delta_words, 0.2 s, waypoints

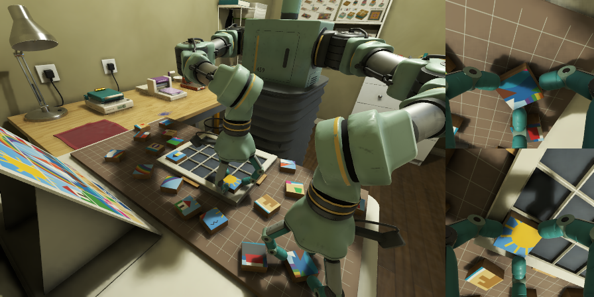R 38 341 400, 0 100 2, 57 -2 82, 46, tips 0 -30 136, 28 15 133, -28 15 133. L 152 350 199, 0 100 1, 20 1 -98, 49, tips 0 32 133, 28 -16 133, -28 -16 133. Base. Camera 377, 2 52 86, 100 -4 0

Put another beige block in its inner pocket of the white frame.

R right 0 close 15t500503499i486497494m514497494 L left 1 up 1 away 1 close 1t500500499i500500500m501500500 B500500500
